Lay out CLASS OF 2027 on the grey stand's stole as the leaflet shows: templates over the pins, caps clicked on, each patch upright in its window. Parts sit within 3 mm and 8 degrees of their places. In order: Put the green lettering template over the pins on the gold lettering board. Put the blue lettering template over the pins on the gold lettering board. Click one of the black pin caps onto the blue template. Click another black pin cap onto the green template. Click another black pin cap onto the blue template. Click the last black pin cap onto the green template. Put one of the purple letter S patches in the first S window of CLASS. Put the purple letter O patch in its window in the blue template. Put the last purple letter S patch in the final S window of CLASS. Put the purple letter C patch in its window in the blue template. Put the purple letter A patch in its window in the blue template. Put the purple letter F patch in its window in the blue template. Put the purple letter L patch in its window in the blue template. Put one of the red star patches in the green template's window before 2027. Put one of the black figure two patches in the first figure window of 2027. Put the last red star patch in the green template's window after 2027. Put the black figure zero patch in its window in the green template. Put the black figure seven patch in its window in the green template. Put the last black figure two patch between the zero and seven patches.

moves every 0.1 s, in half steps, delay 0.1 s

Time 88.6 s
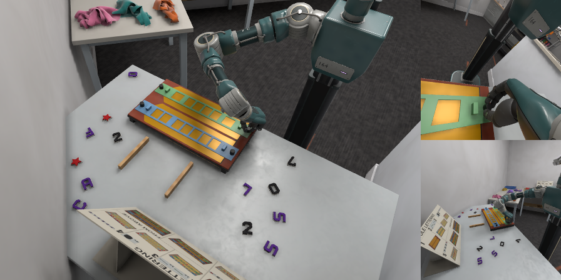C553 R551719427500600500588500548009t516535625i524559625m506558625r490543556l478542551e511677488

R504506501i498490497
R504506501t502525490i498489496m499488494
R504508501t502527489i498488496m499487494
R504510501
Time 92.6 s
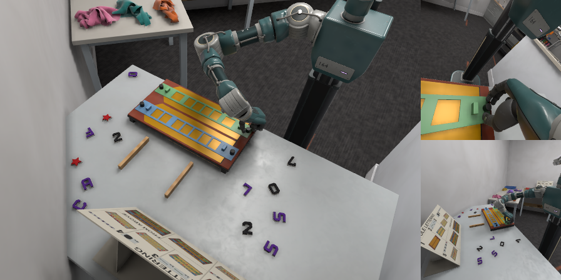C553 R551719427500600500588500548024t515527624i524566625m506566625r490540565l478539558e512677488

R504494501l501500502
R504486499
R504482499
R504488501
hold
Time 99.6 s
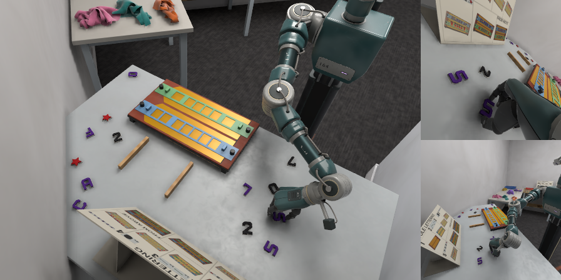C553 R573730346500600500401500511024t515520624i515574625m506544573r490540565l479539559e566671419

Rt501512498
Rt501512498i501489498m500500497r500500497
Rm500500497r500500497l501500498
Rm500500497l500500498
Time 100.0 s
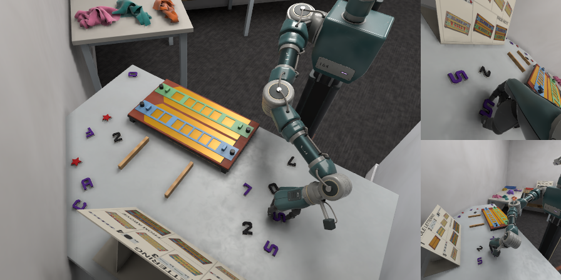C553 R573730346500600500401500511022t515521624i515573625m506544569r491540561l479539556e566671419

Rm500500497r500500497l500500498
Ri502489498m500500497l500500498
Rm500500497r499501497l500501498
hold
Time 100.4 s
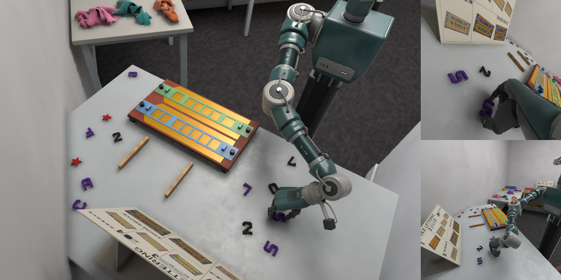C553 R573730346500600500401500511022t515521624i515573625m506544566r491540559l479539553e566671419

Rm500501498l500501499
hold
R499498502r500501499l500501499
hold
hold
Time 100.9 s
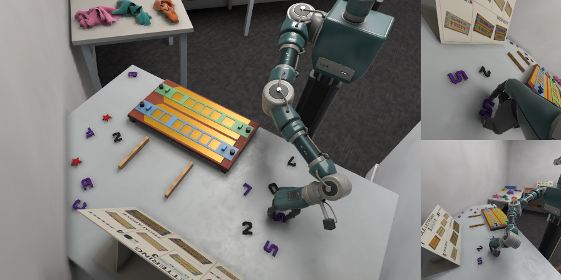C553 R573730346500600500401500511023t515521624i515573625m506545563r490542556l478541551e566671419

Rr500502499l500501499
R503494503
R503486503
R501474503
R499466502
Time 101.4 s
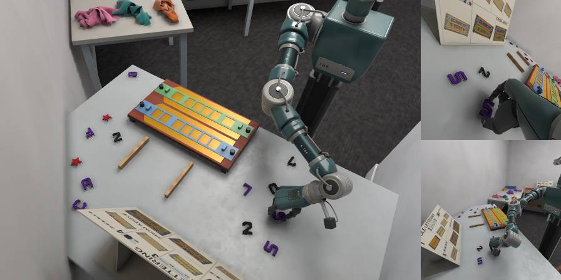C553 R573727346500600500401500511023t515521624i515573625m506545563r490543556l478542551e565670419

R498450506500498500500e482458496
R491430514500494500500e464444500
R472426530500486500500e433442516
R451442553502476501500e403456539
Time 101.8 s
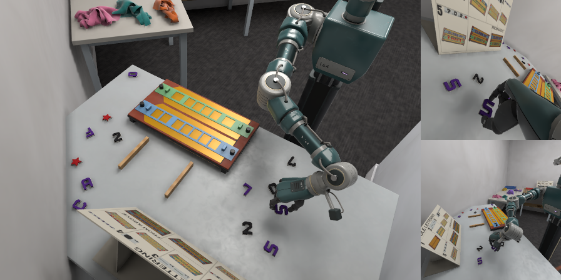C553 R570714348500600499400500506023t515521624i515573625m506545563r490543556l478542551e557660421

R435466568502470501500e387472561
R429486574501468498500e390482571
R428496576501468498500
R430498577502470501500
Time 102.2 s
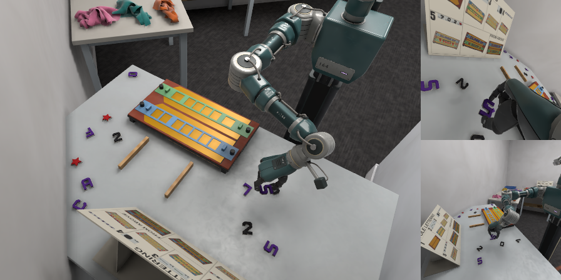C553 R555710363500600499401500483023t515521624i515573625m506545563r490543556l478542551e533655436

R431500575502470501500
R431500573502470501500
R431500575502470501500e432486607
R431500575501470498500e438498620
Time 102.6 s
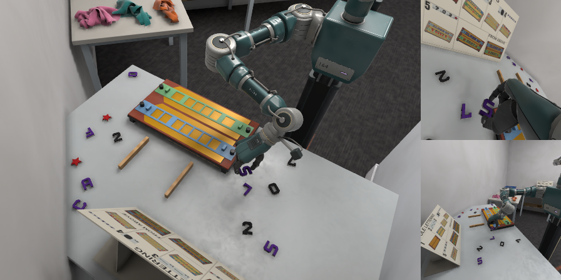C553 R542710378500600500407500464023t515521624i515573625m506545563r490543556l478542551e520654452

R429498574501470498500
R429498574500470500500
R431498575500468500500
R431498575500468500500
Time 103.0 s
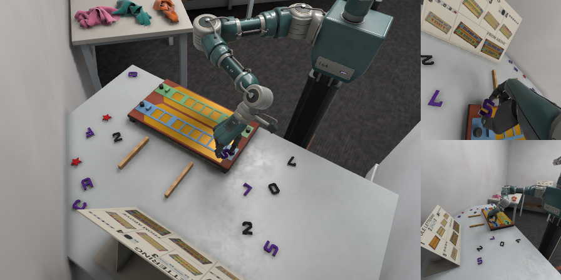C553 R524710396500600500419500441023t515521624i515573625m506545563r490543556l478542551e507653485

R429498574500470500500
R429500574500470500500e502488624
R431500575500470500500e511486619
R429498574500470500500
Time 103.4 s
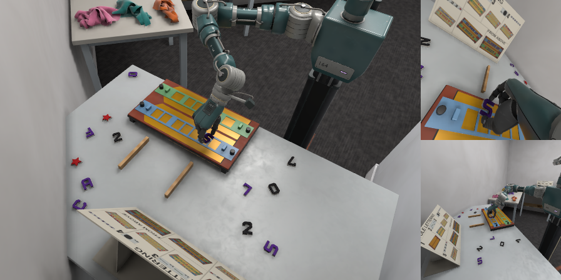C553 R508710412500600500435500424023t515521624i515573625m506545563r490543556l478542551e507651512

R431504573500474500500t502512498
R435512568499480502500
R451522553499488502500
R475528529
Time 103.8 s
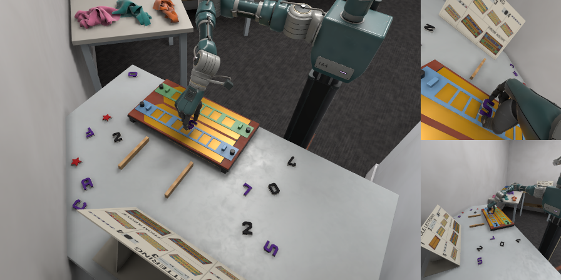C553 R495712426500600500447500415023t516521624i515573625m506545563r490543556l478542551e512651529

R492524510
R501512503
R504502499500500500500
R504498501
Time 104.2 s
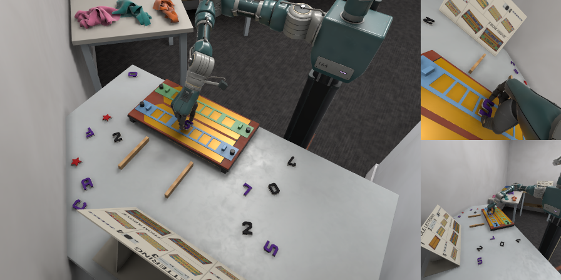C553 R493716427500600500447500415023t516521624i515573625m506545563r490543556l478542551e512651530

R502498501
hold
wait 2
R505498498
hold
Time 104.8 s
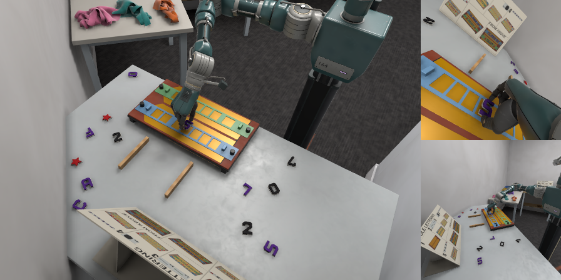C553 R493716427500600500447500415023t516521624i515573625m506545563r490543556l478542551e512651529

hold
hold
R502508501500498500500
R501518498500496500500
R501520498
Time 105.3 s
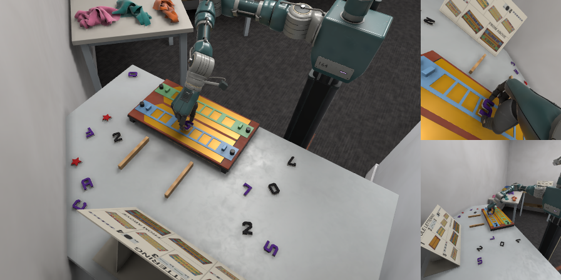C553 R493717427500600500448500414023t516521624i515573625m506545563r490543556l478542551e512652529

R502516501
R502508501
hold
hold
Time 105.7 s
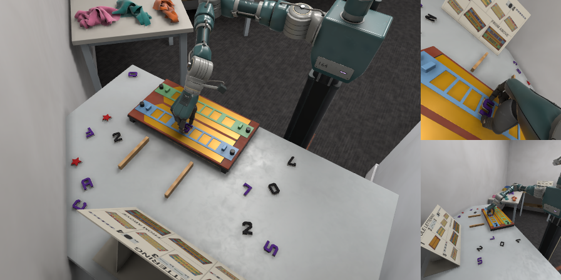C553 R493720426500600500449500414023t516521624i515573625m506545563r490543556l478542551e512652528

Rt500509499i500492499
Rt500503500i500497500
Rt500499500i500501500
Rt500499500
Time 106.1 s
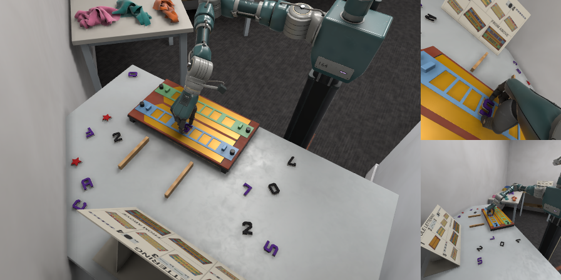C553 R493720426500600500449500414024t516520625i515574625m506545563r490543556l478542551e512652528

Rt500498500i500502500
Rt500498500i500502500
Rt500495500i500504500m500500502r500499501l500499501
Rm500499505r500499502l501497503
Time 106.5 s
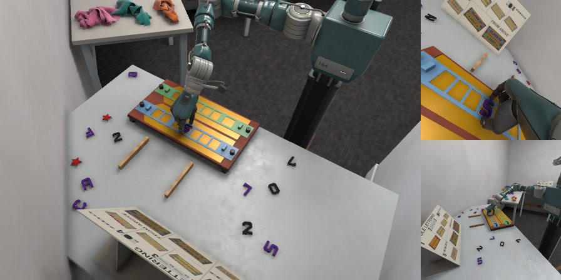C553 R493720426500600500449500414028t516518625i515576625m506545563r490543556l478542551e512652528

Rm500500506r500498506l501498505
Rm500500506r500499504l501499503
Rm500500505r500499506l500501504
Rm500499504r500499505
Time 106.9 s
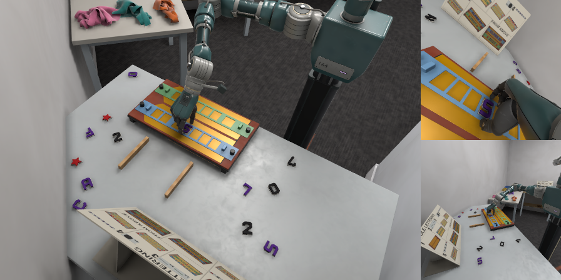C553 R493720426500600500449500414032t516514625i515579625m506544570r490541561l478539555e512652528

Rt499500500r500499503l500500503
Rr500500502
Rm500500501r500500501
R504498501l501500501
R504490501
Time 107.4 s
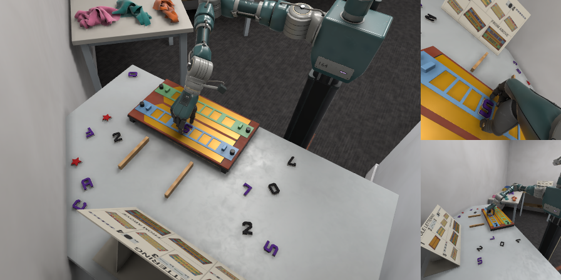C553 R493720426500600500449500414032t515514625i515579625m506543574r490540566l478540559e512652528

R504478501l500499501
R501468503
R497464508
R478464530500504500500
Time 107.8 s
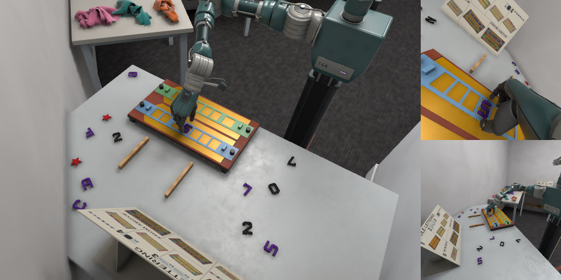C553 R493715427500600500449500414032t515514625i515579625m506543574r490540566l478539560e512651530

R459468555500510500500
R444478573500520500500
R440490578500526500500
R439498580502528501500
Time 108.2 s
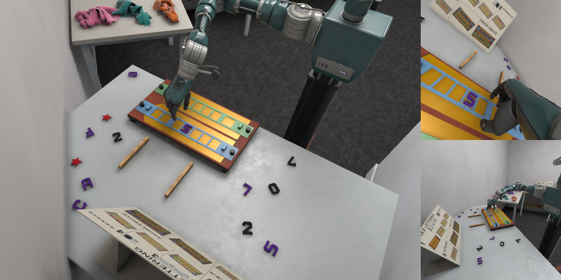C553 R483710439500600500440500420032t515514625i515579625m506543574r490540566l478539560e517650540

R439498582502530501500
R439498582500530500500
R437498581499530502500
R437500581499530502500
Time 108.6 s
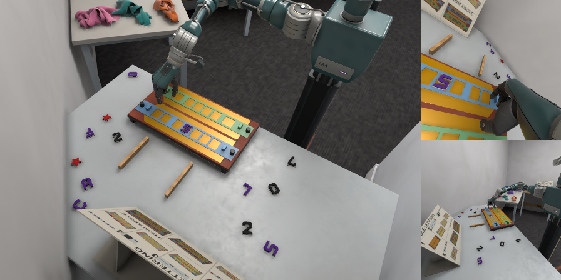C553 R469709457500600500424500435032t515514625i515579625m506543574r490540566l478539560e523648548

R439500582502530501500
R439498580502530501500
R439496580500530500500
R439498582499530502500
